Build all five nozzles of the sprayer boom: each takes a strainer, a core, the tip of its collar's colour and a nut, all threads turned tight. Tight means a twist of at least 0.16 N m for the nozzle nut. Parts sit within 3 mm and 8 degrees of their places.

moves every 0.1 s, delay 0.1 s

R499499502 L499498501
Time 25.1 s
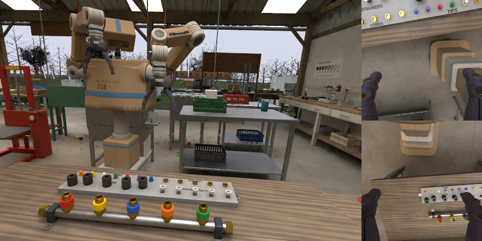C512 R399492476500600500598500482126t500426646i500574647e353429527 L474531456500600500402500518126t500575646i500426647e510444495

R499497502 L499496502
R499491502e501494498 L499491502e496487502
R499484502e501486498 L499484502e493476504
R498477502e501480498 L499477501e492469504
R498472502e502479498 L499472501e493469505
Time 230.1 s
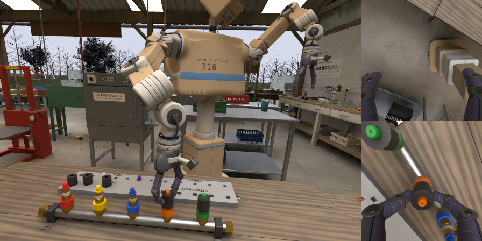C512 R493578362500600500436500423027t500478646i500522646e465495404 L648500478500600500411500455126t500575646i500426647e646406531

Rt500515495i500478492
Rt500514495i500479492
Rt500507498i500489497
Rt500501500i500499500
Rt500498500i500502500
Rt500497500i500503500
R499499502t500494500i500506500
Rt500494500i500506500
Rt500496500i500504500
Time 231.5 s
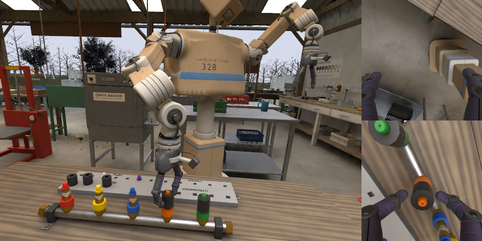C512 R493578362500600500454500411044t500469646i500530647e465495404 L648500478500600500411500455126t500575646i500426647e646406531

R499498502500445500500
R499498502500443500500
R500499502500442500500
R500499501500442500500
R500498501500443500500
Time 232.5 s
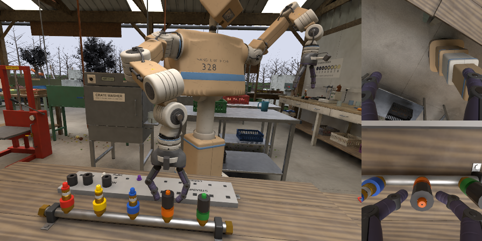C512 R493578362500600500600500500044t500469646i500530647e464488401 L648500478500600500411500455126t500575646i500426647e646406531

R500499501500441500500
R499498502500443500500
R499498502500443500500
R499498502500442500500
R500499501500441500500
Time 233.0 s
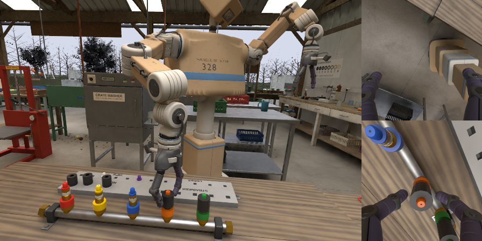C512 R493578362499600500551500586044t500469646i500530647e464485400 L648500478500600500411500455126t500575646i500426647e646406531

R500498501500442500500
R500498501500442500500
R499498502500442500500
R499498502500443500500
R499498502500442500500
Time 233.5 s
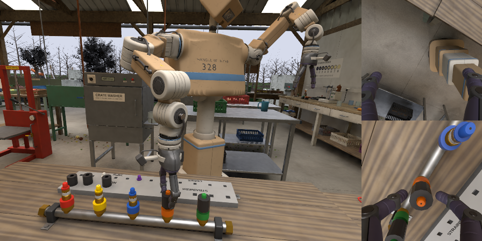C512 R493578362499600500441500581044t500469646i500530647e464480398 L648500478500600500411500455126t500575646i500426647e646406531

R500499502500443500500
R500499501500442499500e506489497
R499499501500443499500
R499498501500443500500
R500498502500441500500
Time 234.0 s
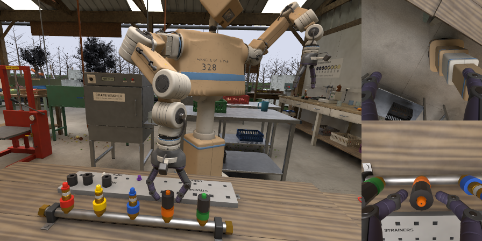C512 R493578363500600500400500502044t500469646i500530647e465475397 L648501478500600500411500455126t500575646i500426647e646406531

R500498502500442500500
R500498501500446499500
R499498501500454499500
R499499501500468500500
R500499501499485500500
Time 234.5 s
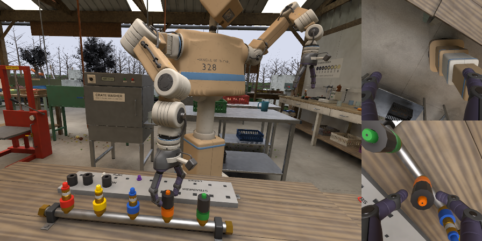C512 R493578363501600500439501421044t500469646i500530647e468471396 L648500478500600500411500455126t500575646i500426647e646406531

hold
hold
R499498501t500505500i500495500
R499498501500500500500
Rt500505500i500495500
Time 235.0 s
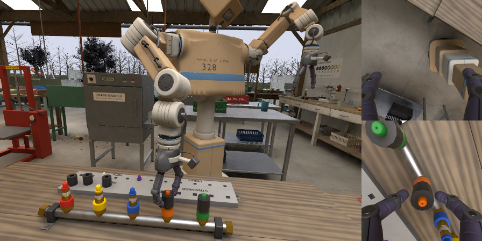C512 R493578362500600500445500416037t500473646i500527647e468470396 L648500478500600500411500455126t500575646i500426647e646406531

Rt500505500i500495500
Rt500505500i500495500
Rt500501499i500498499
Rt500512495i500482493
Rt500523490i500466484
Rt500531485i500457476
Rt500530486
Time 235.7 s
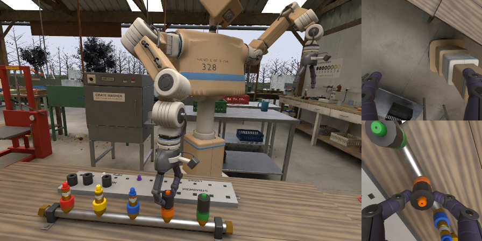C512 R493578362500600500445500416029t500477645i500523646e468470396 L648500478500600500411500455126t500575646i500426647e646406531

R500498501500508500500t500524489i500465483
R500498501500523500500t500518493i500473489
R500498501500539500500t500513496i500480493
R500498501500550500500
R499498502500556500500
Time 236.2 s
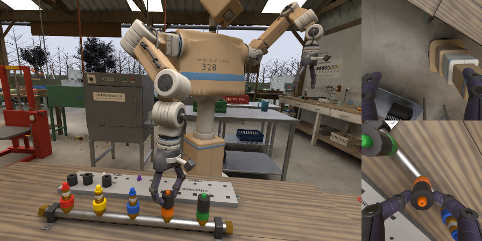C512 R493578362500600500423500436029t500477645i500523646e467472397 L648500478500600500411500455126t500575646i500426647e646406531

R499498502500557500500t500517494i500475490
R499499502500558500500t500519493i500473489
R500499502500557500500t500522491i500469486
R499498502500558500500t500525489i500465483
R499498502500559500500t500526489i500464482
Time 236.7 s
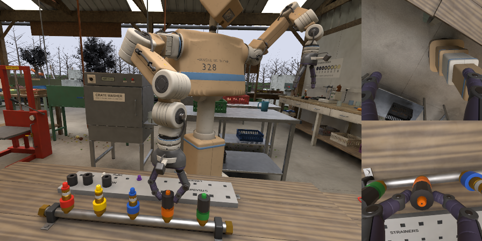C512 R494578362500600500409500542028t500477646i500522646e464478398 L648500478500600500411500455126t500575646i500426647e646406531

R499499502500558501500t500529487i500460479
R499499502500558501500t500530485i500459477
R499498502500558500500
R499498502500558500500
R499499502500558500500
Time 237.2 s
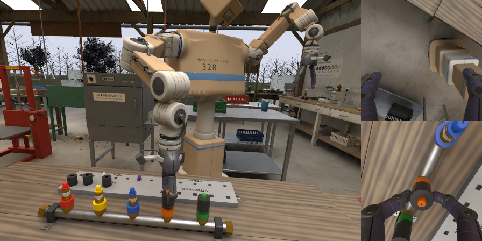C512 R493578362500600500490500600027t500478645i500522646e464483399 L648501478500600500411500455126t500575646i500426647e646406531

R499499502500559500500
R499498503500558500500
R499498503500559500500
R499499503500558500500
R500498503500557500500
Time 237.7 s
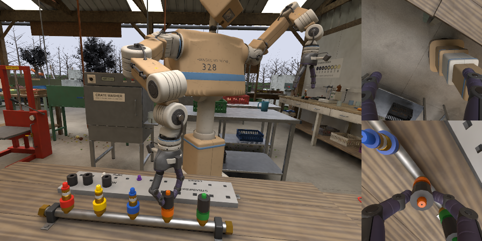C512 R493578362500600500576500565027t500478645i500522646e464486400 L648500478500600500411500455126t500575646i500426647e646406531

R500498503500558500500
R500498503500558500500
R500498503500557500500
R500499503500558500500
R500498502500557500500
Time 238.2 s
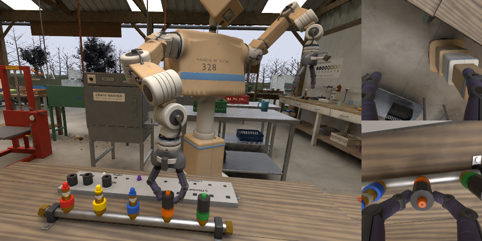C512 R493578362500600500595500468027t500478645i500522646e464490402 L648500478500600500411500455126t500575646i500426647e646406531

R500498502500558500500
R500498502500558500500
R500499502500559500500
R500499502500559500500
R500498502500558500500e502502501
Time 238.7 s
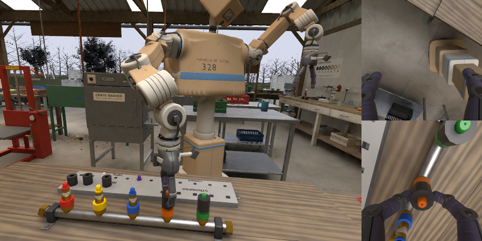C512 R493579362500600501521501402027t500478645i500522646e465493403 L648500478500600500411500455126t500575646i500426647e646406531

R500498502500554500500
R500498502500546500500
R500498502499533500500
R500498502499517500500
R500498501500505500500
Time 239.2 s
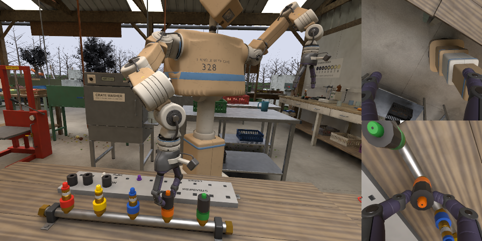C512 R493579362500600500440500420027t500479645i500522646e464495404 L648500478500600500411500455126t500575646i500426647e646406531

hold
hold
hold
hold
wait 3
R500498501500508500500
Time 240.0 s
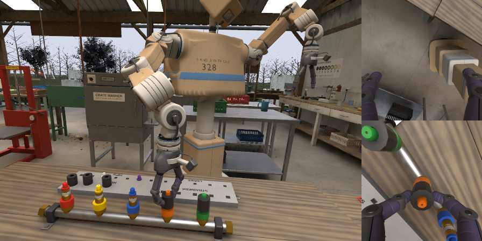C512 R493579362500600500437500422027t500479645i500522646e465495404 L648500478500600500411500455126t500575646i500426647e646406531

R500498501500514500500
R500498501500511500500
hold
hold
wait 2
R499498502
